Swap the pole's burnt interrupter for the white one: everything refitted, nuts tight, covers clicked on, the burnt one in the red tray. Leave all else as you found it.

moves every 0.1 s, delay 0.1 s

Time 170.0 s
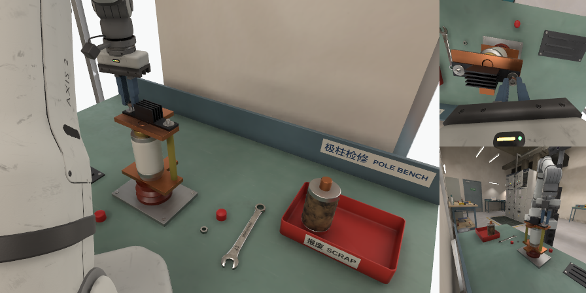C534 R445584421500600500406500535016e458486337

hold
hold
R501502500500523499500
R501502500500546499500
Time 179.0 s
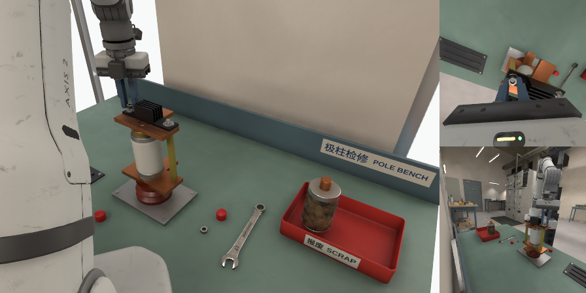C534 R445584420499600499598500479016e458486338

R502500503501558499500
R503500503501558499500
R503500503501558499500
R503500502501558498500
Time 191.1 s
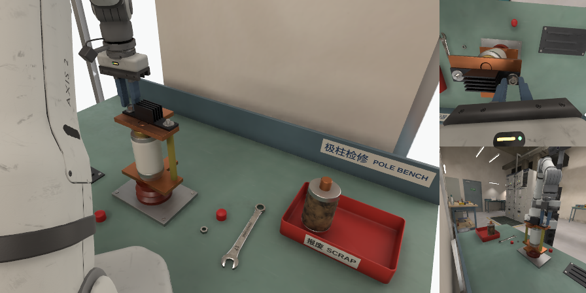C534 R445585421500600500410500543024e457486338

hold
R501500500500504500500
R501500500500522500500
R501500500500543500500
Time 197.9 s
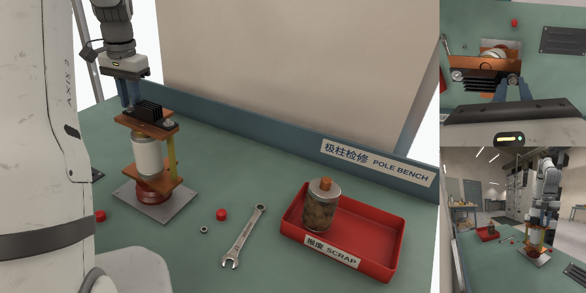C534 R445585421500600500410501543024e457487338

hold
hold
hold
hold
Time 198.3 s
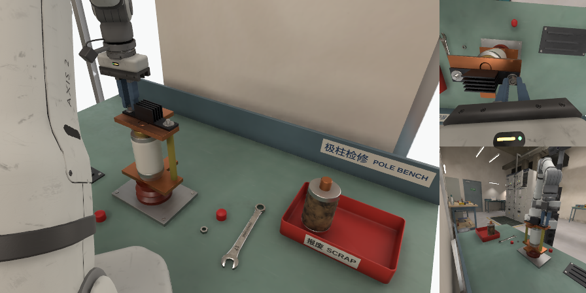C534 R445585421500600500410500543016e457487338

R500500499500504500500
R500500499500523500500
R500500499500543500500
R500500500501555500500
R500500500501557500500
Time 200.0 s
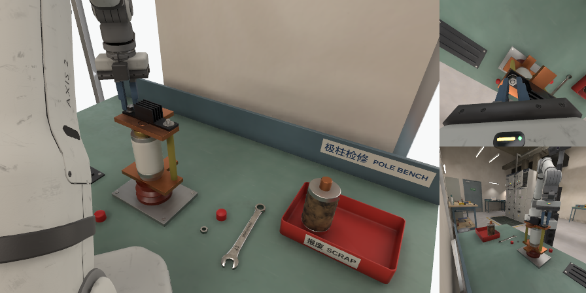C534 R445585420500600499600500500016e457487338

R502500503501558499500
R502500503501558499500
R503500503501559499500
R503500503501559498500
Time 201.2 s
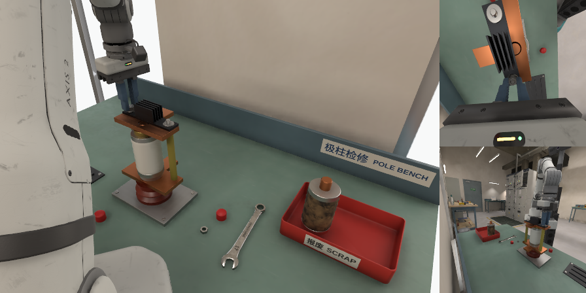C534 R445585421499600500426499433016e457487338

hold
hold
R502499500500500499510
R502499500500500499508
hold
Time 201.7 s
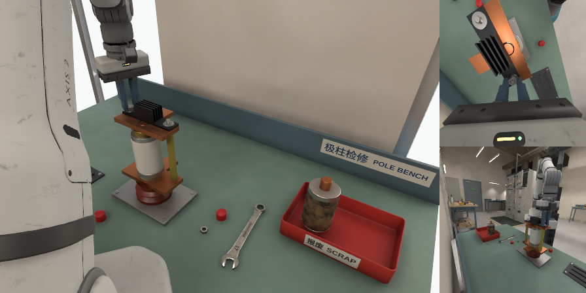C534 R445585421499600500417499444016e457487338

hold
hold
hold
R500500500500487500500
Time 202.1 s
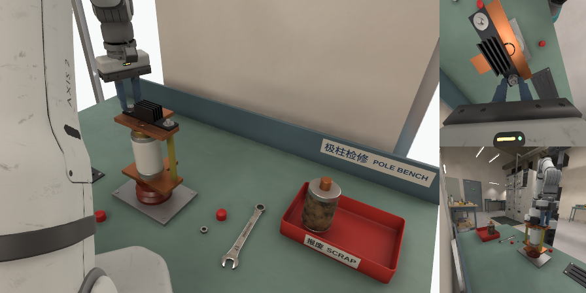C534 R445585421500600500417500444024e457487338

R500500500500466500500
R500500500500449500500
R500500499500443500500
R500500499500442500500
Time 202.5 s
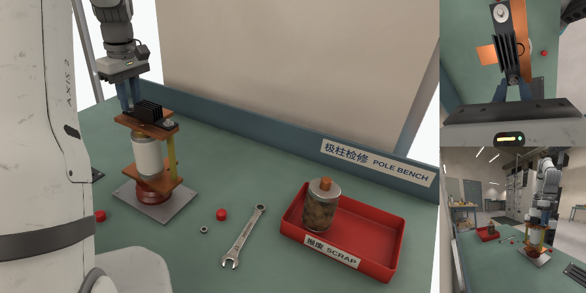C534 R445585421500600500445500416024e457487338

R500500500499442500500
R500500500499442500500
R501500500499442501500
R501500500500442501500
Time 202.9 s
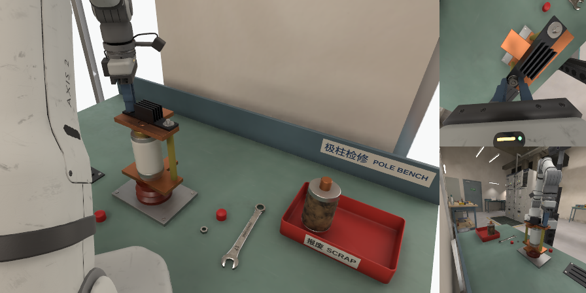C534 R445585421500600500522500402024e457487338

R500499500500442500500
R499500500500442500500
R500500500500442500500
R501500500500442500500
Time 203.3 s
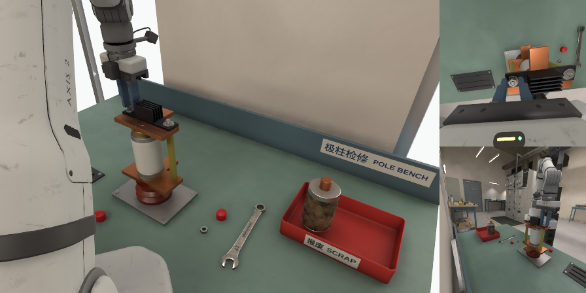C534 R445585421500600500586500449024e457487338

R501500500500442500500
R499500500499442500500
R500500500499442500500
R500500500500442500500
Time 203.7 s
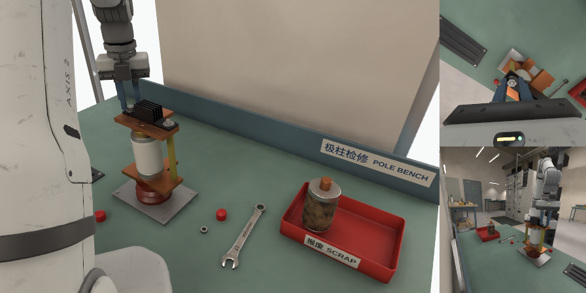C534 R445585421500600500597500526024e457487338

R500499500500442501500
R500499499500442500500
R500500500500442500500
R500500500500442500500
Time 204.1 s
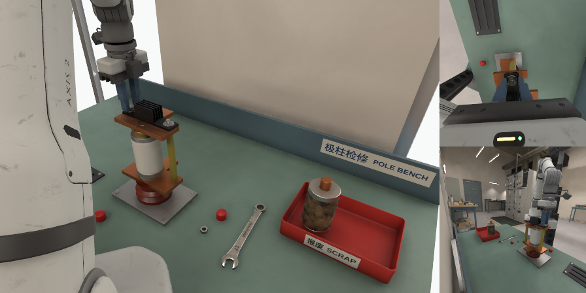C534 R445585421500600500548500588024e458487338

R500500500499442500500
R500500500499442500500
R500500500500442500500
R500499500500442501500
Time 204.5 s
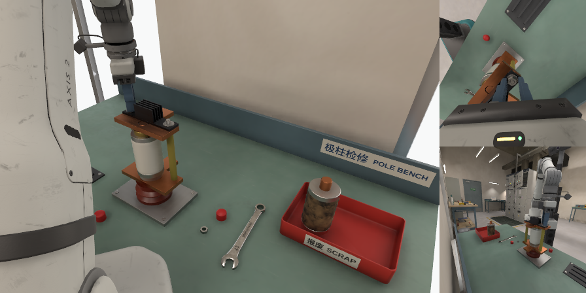C534 R445585421500600500470500595024e457487338

R500499500500442501500
R500500500500454500500
R500500500500476500500
R500500499500493500500
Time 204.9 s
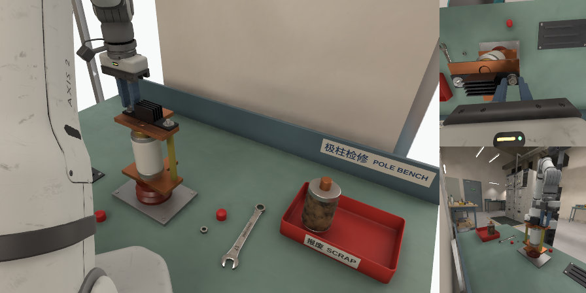C534 R445585421500600500413500549024e457487338

hold
R500500500500500500476
hold
hold
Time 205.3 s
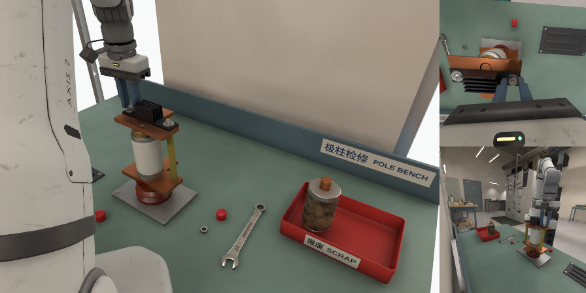C534 R445585421500600500410500543024e457487338

hold
hold
hold
R501500500500512500500
R501500500500534500500
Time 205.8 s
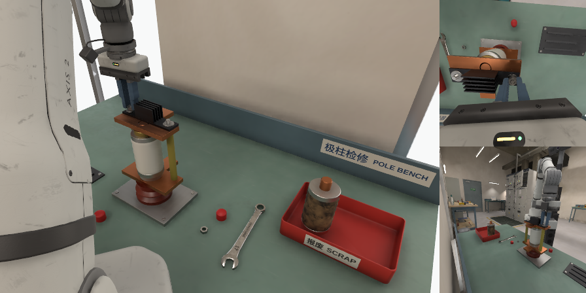C534 R445585421500600500410500543016e457487338

R501500500500551500500
R500500500500557499500
R500500500500558499500
R500500500500558499500
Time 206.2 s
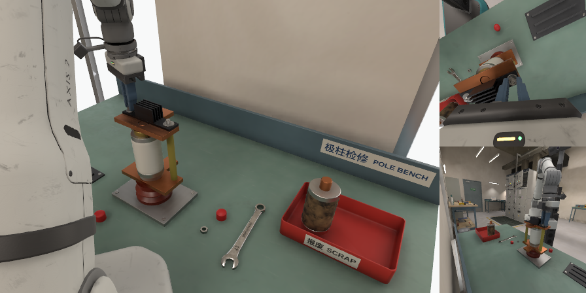C534 R445585421500600500449500586016e458487338

R500500501501558500500
R500500501501558500500
R500500501501558499500
R500500502500558499500
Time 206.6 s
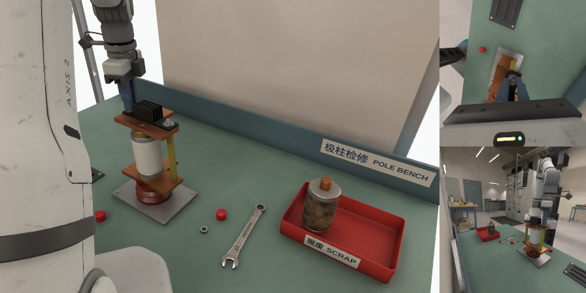C534 R446585420500600500527500596016e458487338

R500500502500558500500
R500500502501558500500
R500500503501558499500
R501500503501558499500
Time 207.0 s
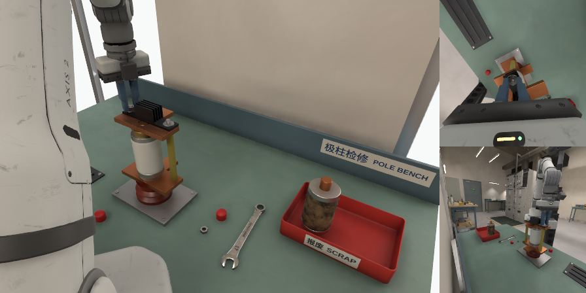C534 R445585420500600499588501548016e458487338

R501500503501558499500
R501500503501558499500
R502500503501558499500
R502500503501558499500
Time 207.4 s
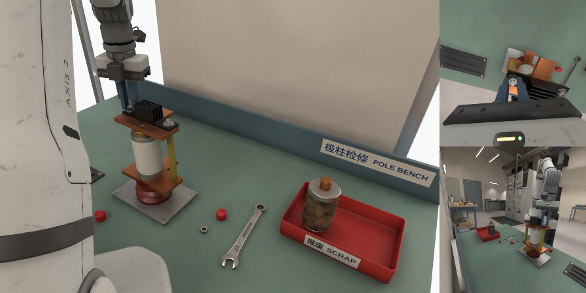C534 R445585420499600499595500470016e457487338

R502500503501558499500
R502500502501558498500
R503500502501558498500
R503500502501558498500
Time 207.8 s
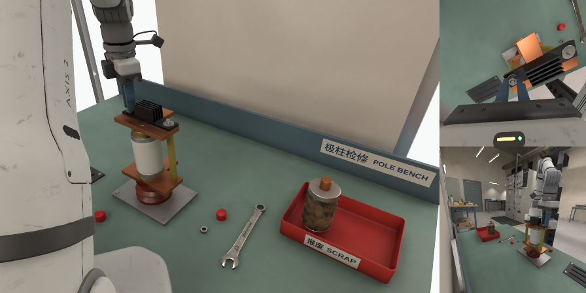C534 R445585420499600499544500410016e457487338

R503500502501558499500
R503500501501558499500
R503500501500558499500
R503500501500558499500
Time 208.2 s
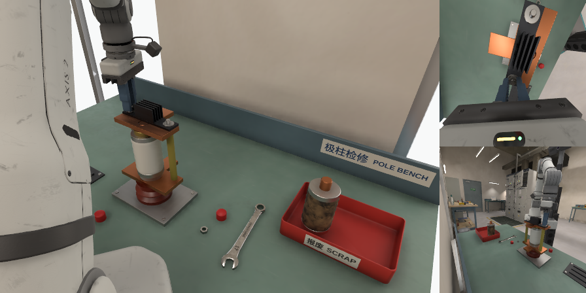C534 R445586421499600500466500406016e457487338

R503500500500546499500
R503500500500525499500
hold
hold
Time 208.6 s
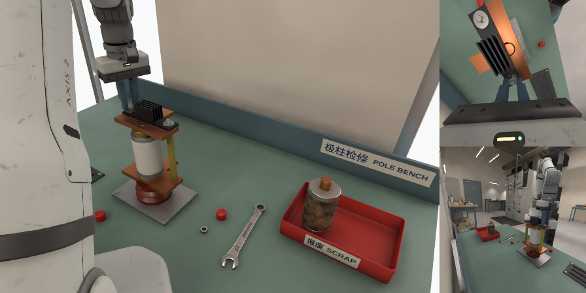C534 R445586421499600500418499443016e458487338

R502500500
R502500500500499499510
R502500500500499499509
hold
hold
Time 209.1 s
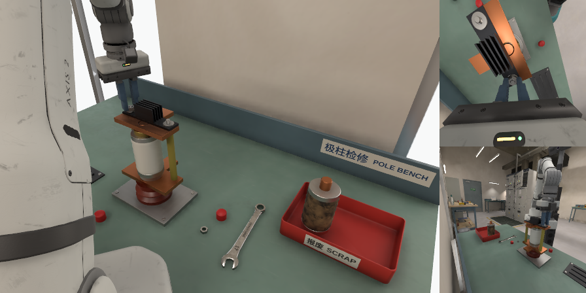C534 R445586421499600500417499444020e457487338

hold
hold
hold
R502489498500497500500
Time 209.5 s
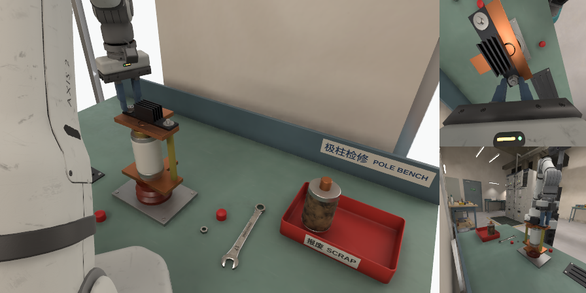C534 R445586421500600500418500443025e457487338

R505478495500492500500
R515470485500482500500
R527471475500473500507
R537478466500467500500
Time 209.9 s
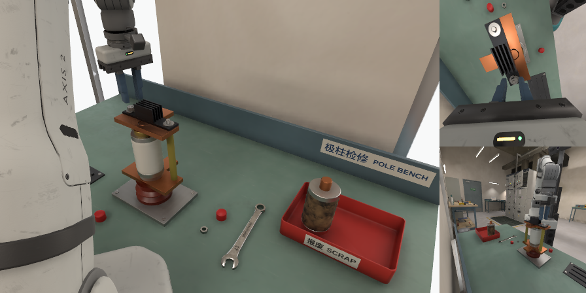C534 R449577417500600500428500430025e459483334

R542487462500465500500
R543501461499465500500
R542512463499465500500
R539524465499464500500
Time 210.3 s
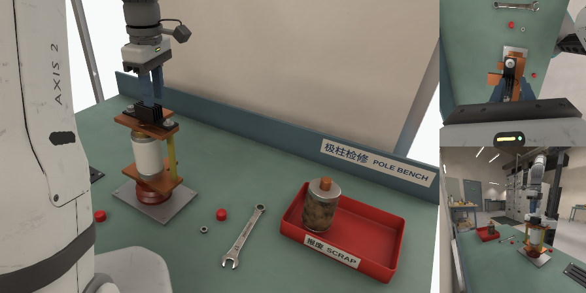C534 R466574403500600500469500405032e466475320

R536532467500464500500
R532540470500464500500
R528545474499465500500
R523549477499464500500
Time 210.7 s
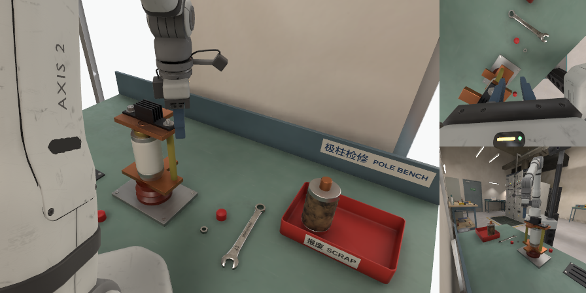C534 R481588390500600501518501402032e471473316

R519552480500464500500
R516553482500464500500
R513555483500465500500
R510556485500465500500
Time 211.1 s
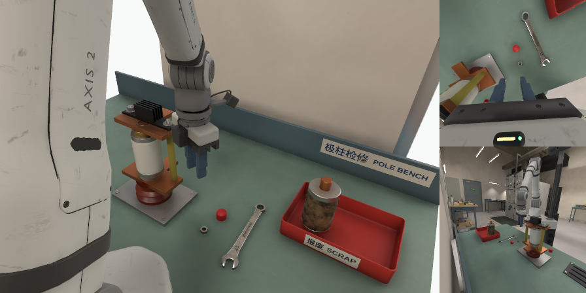C534 R489609383500600500563500422032e476477324

R508556487500465500500
R505554490500466500500
R503550492500469500500
R501539494501478500500
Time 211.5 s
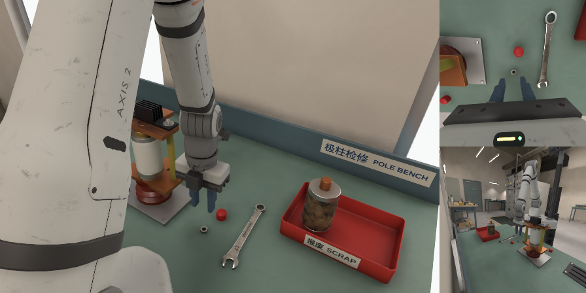C534 R492632378499600499591500459032e482488338

R501526497501487500500
R500513499500494499500
hold
R500500500500500500500
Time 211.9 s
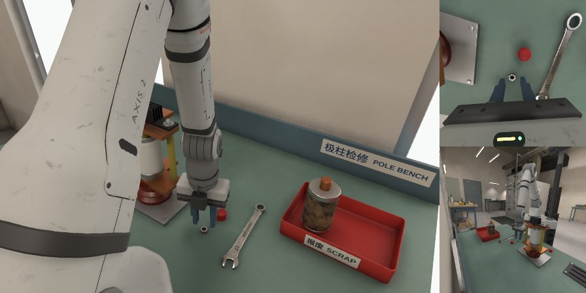C534 R492641377500600500597500476032e484495346

hold
R500499500
hold
hold
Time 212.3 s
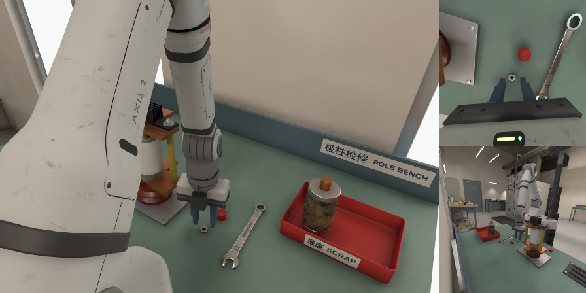C534 R492641377500600500597500476032e484495346

R499509500
R499517499
R499520499
R500515500
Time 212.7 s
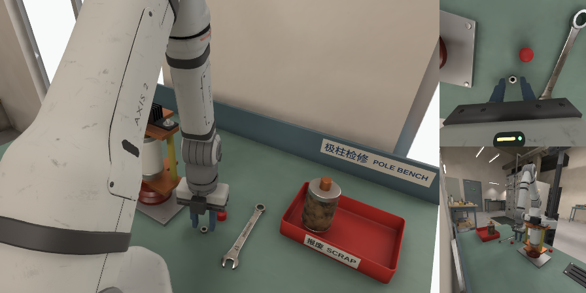C534 R492645377500600500597500476032e485498348

hold
R500502500
R500501500500500500468
hold
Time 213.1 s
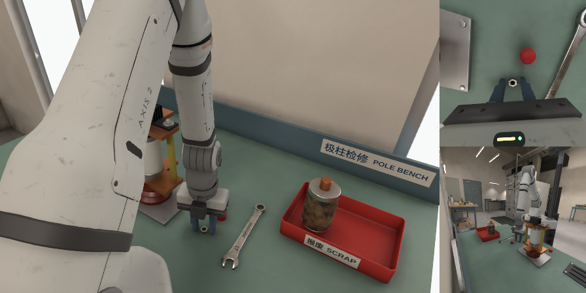C534 R492648377500600500597500476032e485501351

R500500500
hold
hold
hold
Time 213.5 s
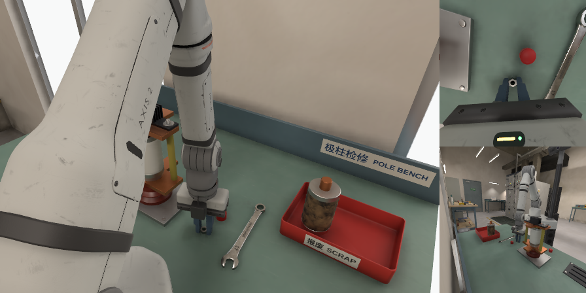C534 R492648377500600500597500476016e485501351

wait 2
R499489501500493500500
R498478503500483500500
R496468506501471500500
R494467508500463500500
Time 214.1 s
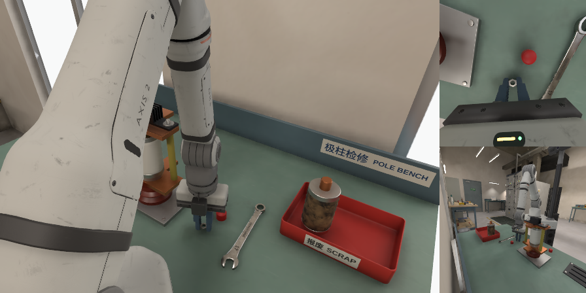C534 R491644377500600500599500486016e484498348

R494465510500458500500
R494465511500457500500
R496465510500457500500
R496465510500457500500
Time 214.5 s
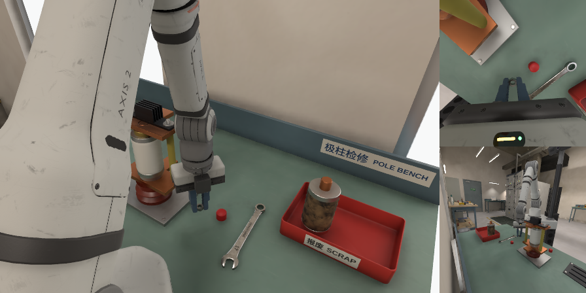C534 R489630381500600500592500540016e480489340

R497465509500456500500
R497464508500456500500
R497464508499457500500
R497465509499457500500
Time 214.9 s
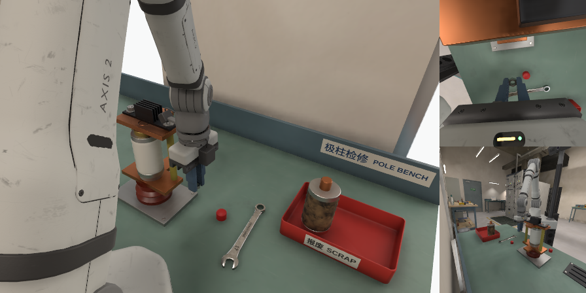C534 R487616384500600501553499585016e477482331

R496466509500457500500
R495465510500457501500
R493466511500457501500
R491468514500456500500
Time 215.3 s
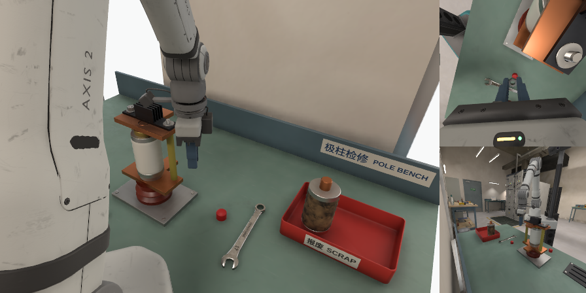C534 R486602388500600500496500600016e475477324

R488470515500456500500
R486471517500457500500
R484473519500457500500
R482476520500457500500
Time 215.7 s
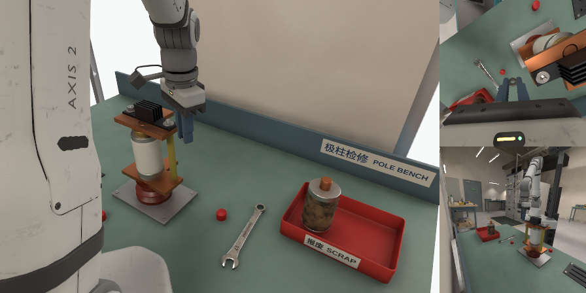C534 R481589393500600500439500579016e472475320

R480480521500458501500
R480486521500461501500
R486497515500472500500
R493506507500484500500
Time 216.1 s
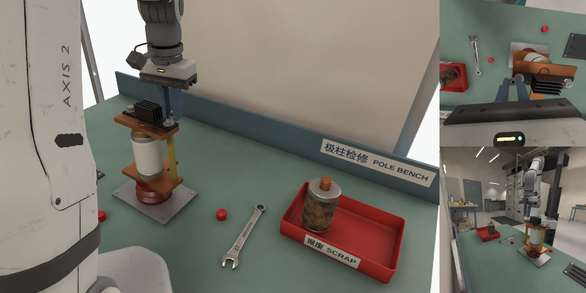C534 R473581401500600500406500533016e469476321

R498511502
R500510500
R500506500500500500500
hold
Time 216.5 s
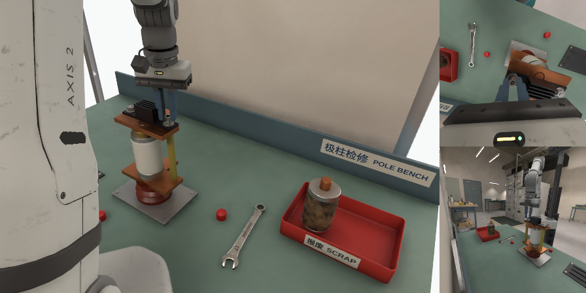C534 R471584403500600500402500519016e468477324

hold
R500501500500523500500
R500501500500545500500
R500501500500557500500
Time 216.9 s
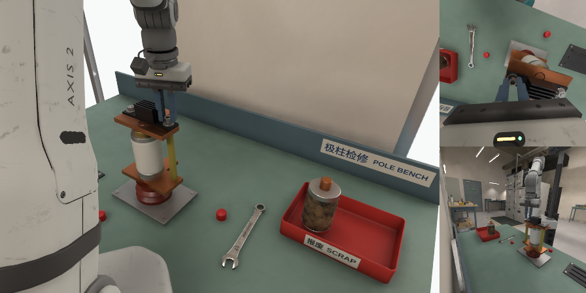C534 R471584403500600500404500528016e468477324

R500501500500558499500
R500501500500559499500
R500501500500559500500
R500501500500559500500
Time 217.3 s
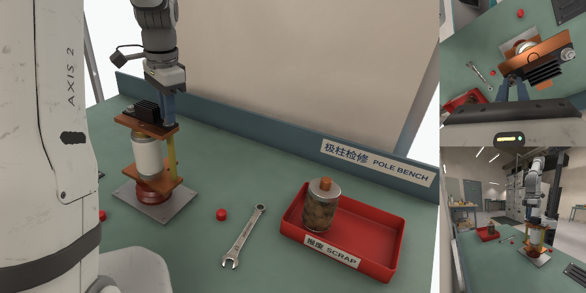C534 R471584403500600500453500588016e468477324

R500501501500559500500
R500501501500558500500
R500501501500558499500
R500501501500559499500
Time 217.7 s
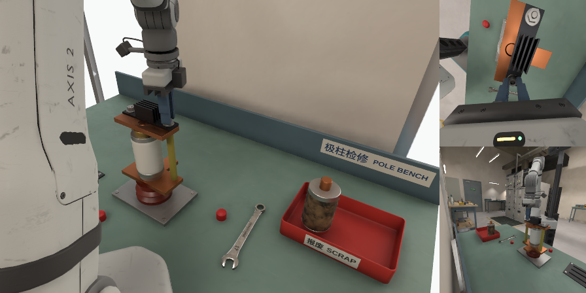C534 R471584403500600500532500595016e468477324

R500501501500559500500
R500501502500559500500
R500501502500558499500
R500501502500558499500
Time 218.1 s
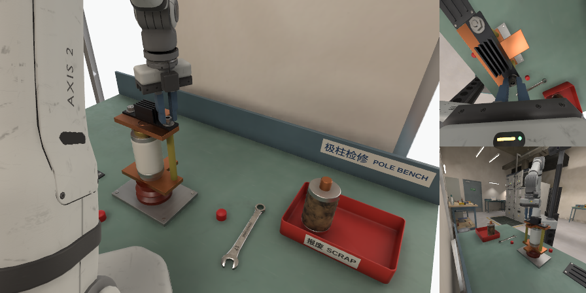C534 R471585403500600500591500542016e468477325

R500501502501559499500
R501501502501559499500
R501501502501559499500
R501500502501558500500
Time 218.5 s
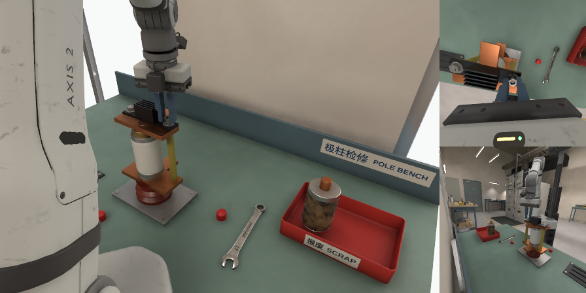C534 R471585403500600500593500463016e468477325

R501500502501558499500
R501500502500559499500
R501499501500559499500
R502499501501559499500
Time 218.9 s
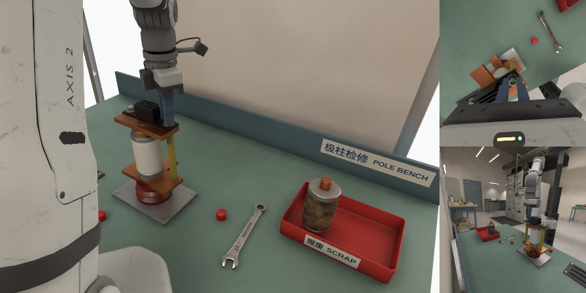C534 R471585403500600500538500407016e468477325

R502498501501558499500
R502498501500559499500
R502497501500559499500
R502497501500559499500
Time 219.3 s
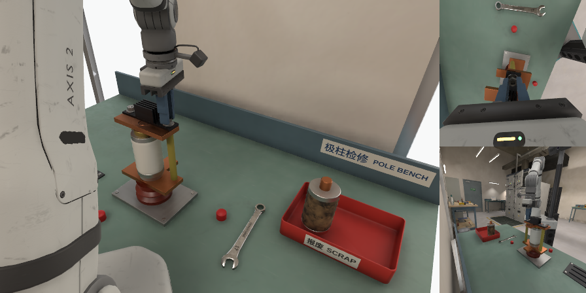C534 R471585403500600500459500409016e468477325

R501497500500555499500
R501496500501536499500
hold
hold
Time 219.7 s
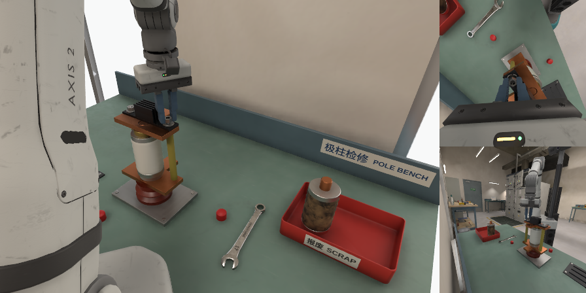C534 R471585403500600500410500457016e468477325

R501496500500500500500
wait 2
R501496500500500500510
R501496500500500500508
hold
